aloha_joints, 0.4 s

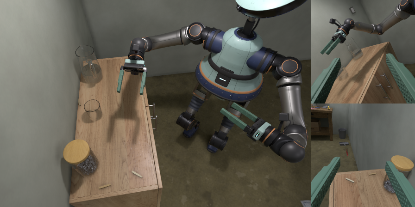R joints 49 57 -21 109 -109 50 4, 581 -248 312, 85 48 -22, 50 -87 2, 80. L joints 57 33 -20 85 -48 89 -74, 439 113 325, -23 -97 -7, -88 24 -40, 80. Torso joints 264. Camera 938 129 917, -49 -34 -80, -59 81 1
[0.990, 0.582, -0.347, 1.476, -0.842, 1.561, -1.289, 1.00, 0.851, 0.993, -0.361, 1.907, -1.903, 0.870, 0.074, 1.00, 0.264]

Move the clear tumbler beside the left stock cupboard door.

[0.990, 0.581, -0.347, 1.475, -0.842, 1.562, -1.290, 1.00, 1.057, 0.695, -0.539, 1.516, -1.851, 0.885, -0.218, 1.00, 0.264]
